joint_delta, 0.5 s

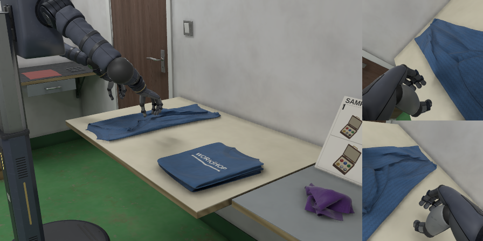R joints 28 49 -68 109 12 -55 63, 458 -190 919, 0 -1 -100, 99 15 -1, 36, tips 15 21 124, 21 72 126, 4 72 125, -12 73 122, -28 75 109. L joints 38 46 -79 107 13 -56 67, 468 158 920, -1 0 -100, -98 19 1, 36, tips 15 -22 124, 21 -72 126, 4 -72 126, -13 -73 122, -27 -75 109. Torso joints 900. Base. Camera -461 -1734 1489, 55 77 -32, 81 -59 -2

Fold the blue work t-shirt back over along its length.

R548471521402543561450501t500499500i500501500m500501500r500500500l500500500 L533463526409523541468501t500501501i500500500m500499500r501501500l500500500 B500500500
